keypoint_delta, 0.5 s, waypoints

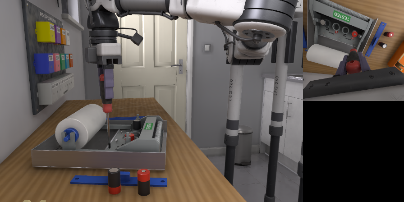R -115 96 627, 0 100 1, 47 0 -88, 31. Base. Camera 278, 0 19 98, 100 1 0

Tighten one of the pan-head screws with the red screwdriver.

R502501498483500452517499548 B500500500
